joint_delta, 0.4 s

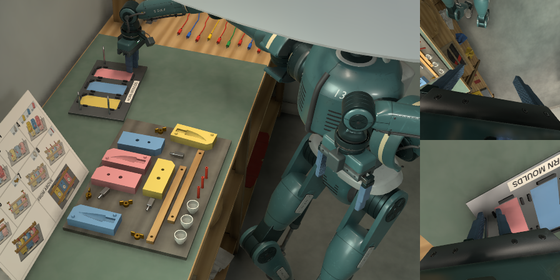R joints 75 92 -101 48 -69 71 -167, 248 -756 24, 4 3 -100, 87 49 5, 26. L joints -10 129 39 116 -45 92 -135, 323 263 345, 0 0 -100, 0 100 0, 110. Torso joints 403. Base. Camera 1147 874 1336, -46 -59 -66, -81 58 4

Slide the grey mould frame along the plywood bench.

R500503500506501495502511 B500500501
